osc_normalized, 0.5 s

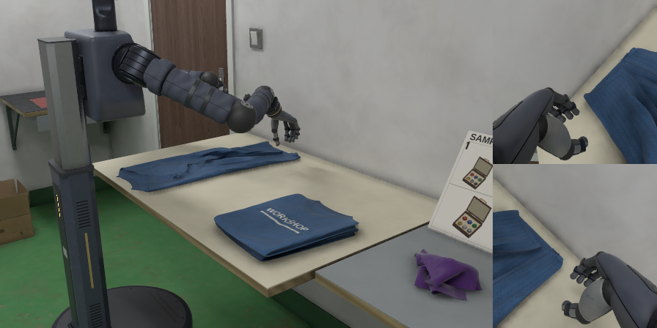R 627 -177 910, 5 1 -100, 98 21 5, 40, tips 15 20 124, 21 74 126, 4 74 125, -12 75 122, -28 77 109. L 626 130 911, 5 -1 -100, -97 22 -5, 40, tips 15 -20 124, 21 -74 126, 4 -74 126, -13 -75 122, -27 -76 109. Base. Camera -553 -1759 1489, 51 80 -32, 84 -55 -2

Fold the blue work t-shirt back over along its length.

[0.199, 0.140, -0.073, 0.001, 0.035, 0.095, 0.17, 0.000, 0.000, 0.000, 0.000, 0.000, 0.000, 0.000, 0.000, 0.000, 0.000, 0.000, 0.000, 0.000, 0.000, 0.000, 0.177, -0.150, -0.078, 0.014, 0.034, -0.084, 0.17, 0.000, 0.000, 0.000, 0.000, 0.000, 0.000, 0.000, 0.000, 0.000, 0.000, 0.000, 0.000, 0.000, 0.000, 0.000, 0.000, 0.000, 0.000]
